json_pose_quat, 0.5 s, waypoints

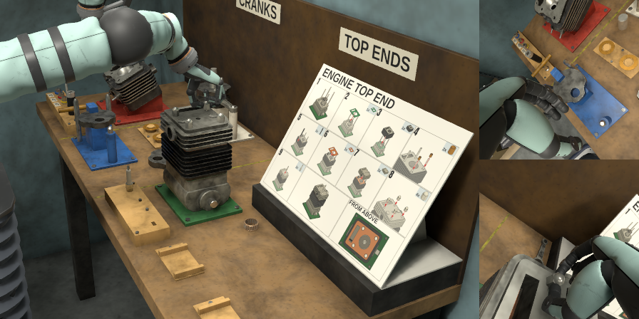R 615 -37 994, -1 1 -100, 96 -28 -1, 3, tips 14 28 90, 16 50 92, 5 36 56. L 455 230 1047, -1 -42 -91, 0 -91 42, 32, tips 13 -16 105, 20 -61 105, 5 -62 105. Base. Camera 96 -1165 1477, 42 79 -44, 89 -46 2
{"right": {"position": [0.615, -0.037, 0.994], "rotation": [0.009, -0.801, -0.598, 0.001], "gripper": 0.003, "thumb": [0.014, 0.028, 0.090], "index": [0.016, 0.050, 0.092], "middle": [0.005, 0.036, 0.056]}, "left": {"position": [0.455, 0.230, 1.047], "rotation": [0.216, 0.976, -0.002, -0.005], "gripper": 0.032, "thumb": [0.013, -0.016, 0.105], "index": [0.020, -0.061, 0.105], "middle": [0.005, -0.062, 0.105]}, "base": [0.000, 0.000, 0.000]}

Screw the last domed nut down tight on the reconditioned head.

{"right": {"position": [0.614, -0.036, 0.994], "rotation": [0.001, -0.964, -0.267, 0.002], "gripper": 0.000, "thumb": [0.015, 0.030, 0.089], "index": [0.016, 0.047, 0.090], "middle": [0.005, 0.037, 0.053]}, "left": {"position": [0.455, 0.231, 1.047], "gripper": 0.033, "thumb": [0.012, -0.016, 0.105], "index": [0.020, -0.061, 0.106]}}
